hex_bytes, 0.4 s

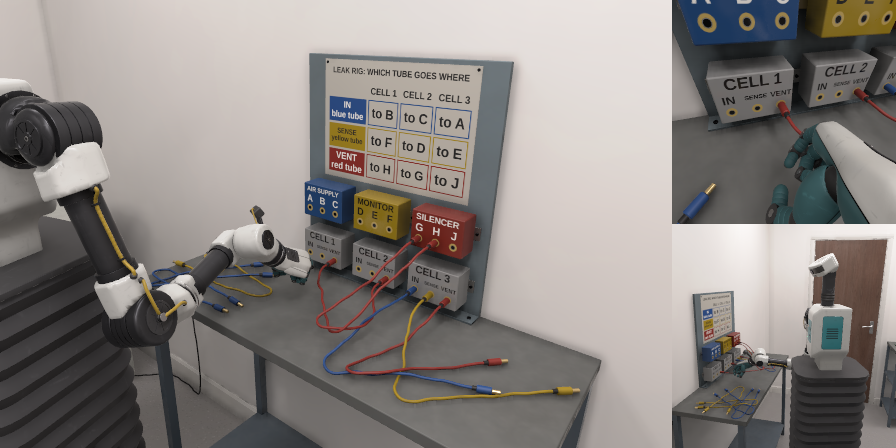R -109 585 1161, -17 83 53, 96 1 28, 11, tips 18 29 106, 17 65 108, 6 43 75, -10 40 66, -22 39 60. Base. Camera 636, 0 36 93, 100 -1 0

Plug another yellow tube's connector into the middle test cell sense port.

7B37298279387CB5ECE2E800800800800800800800800800800800800800800800800800800
